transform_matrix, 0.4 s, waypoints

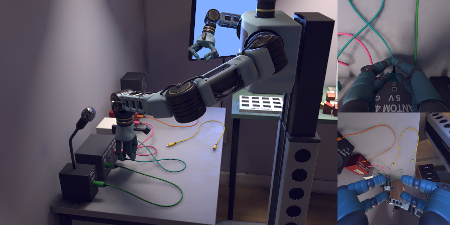R 270 -325 284, 20 58 -79, -95 33 0, 23, tips 19 -20 109, 19 20 109, -19 20 109, -19 -20 109. L 519 172 65, -1 1 -100, 9 100 1, 0, tips 19 1 131, 19 -8 132, -19 -11 131, -19 12 130. Base. Camera 240 1222 717, 11 -91 -41, -99 -11 -2
right matrix: -0.260 -0.945 0.197 0.270 -0.745 0.327 0.582 -0.325 -0.614 0.004 -0.789 0.284; gripper: 0.023; thumb: 0.019 -0.020 0.109; index: 0.019 0.020 0.109; middle: -0.019 0.020 0.109; ring: -0.019 -0.020 0.109
left matrix: -0.996 0.090 -0.006 0.519 0.090 0.996 0.006 0.172 0.006 0.005 -1.000 0.065; gripper: 0.000; thumb: 0.019 0.001 0.131; index: 0.019 -0.008 0.132; middle: -0.019 -0.011 0.131; ring: -0.019 0.012 0.130
base: 0.000 0.000 0.000

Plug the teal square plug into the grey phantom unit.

right matrix: -0.260 -0.945 0.197 0.270 -0.745 0.327 0.582 -0.326 -0.614 0.005 -0.789 0.284; middle: -0.019 0.021 0.108
left matrix: -0.996 0.090 0.004 0.526 0.090 0.996 0.000 0.172 -0.004 0.000 -1.000 0.063; thumb: 0.018 -0.024 0.114; index: 0.019 0.032 0.101; middle: -0.019 0.025 0.106; ring: -0.019 -0.023 0.106
